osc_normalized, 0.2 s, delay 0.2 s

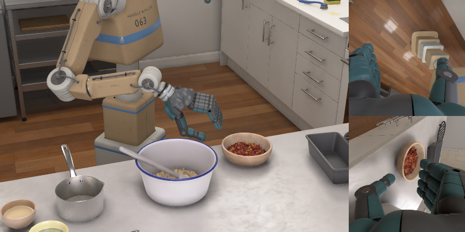R 565 -385 117, 72 26 -64, 60 23 76, 62, tips 0 -46 180, 43 42 183, 14 42 183, -14 42 183, -43 42 183. L 282 337 396, 0 0 -100, 0 -100 0, 156, tips 0 97 180, 43 -93 183, 14 -93 183, -14 -93 183, -43 -93 183. Camera 1281 -2058 1058, -41 80 -44, 89 45 -1

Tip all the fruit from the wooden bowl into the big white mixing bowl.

[0.092, 0.016, -0.120, 0.000, 0.000, 0.000, 0.45, 0.000, 0.069, 0.000, 0.000, -0.069, 0.000, 0.000, -0.069, 0.000, 0.000, -0.069, 0.000, 0.000, -0.069, 0.000, -0.003, 0.001, 0.000, 0.000, 0.000, 0.000, -1.00, 0.000, 0.000, 0.000, 0.000, 0.000, 0.000, 0.000, 0.000, 0.000, 0.000, 0.000, 0.000, 0.000, 0.000, 0.000]
